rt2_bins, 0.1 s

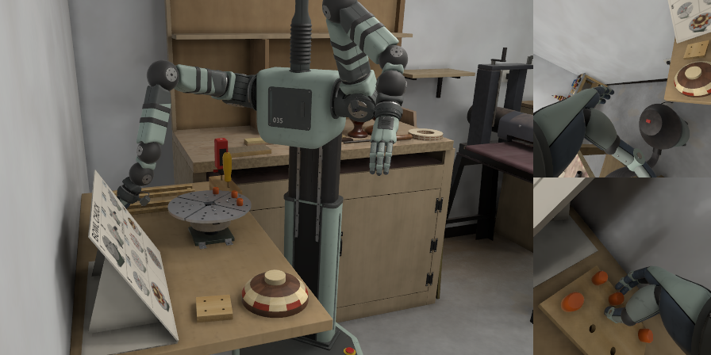R 530 -378 34, -1 1 -100, 72 -70 -1, 33, tips 13 17 104, 20 62 105, 6 62 105, -8 34 55. L 416 351 319, -1 1 -100, -98 -18 0, 81, tips 13 31 88, 18 -110 90, 4 -111 90, -11 -111 88. Base. Camera 1505 608 654, -85 -42 -32, -45 89 1

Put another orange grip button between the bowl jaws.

0 128 128 128 128 128 128 155 128 129 128 128 127 128 128 127 128 128 128 128 128 128 128 128 128 128 0 128 128 128 128 128 128 128 128 128 128 128 128 128 128 128
